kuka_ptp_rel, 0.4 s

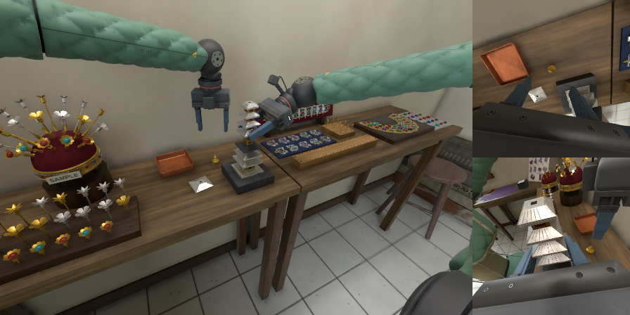R joints -23 114 17 120 -2 51 -94, 613 -298 972, -1 91 -42, 100 1 0, 53. L joints 118 3 -108 85 -61 77 45, 733 -233 946, 0 0 -100, -48 -88 0, 74. Torso joints 459. Camera 142 -43 1237, 75 -35 -56, -42 -91 0

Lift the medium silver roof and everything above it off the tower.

R: PTP_REL {A1 3.95, A2 0.87, A3 1.09, A4 -1.03, A5 0.87, A6 2.48, A7 4.24}
R: GRIP(43.4)
L: PTP_REL {A1 -0.03, A2 -0.02, A3 -0.01, A4 -0.06, A5 0.00, A6 0.01, A7 -0.03}
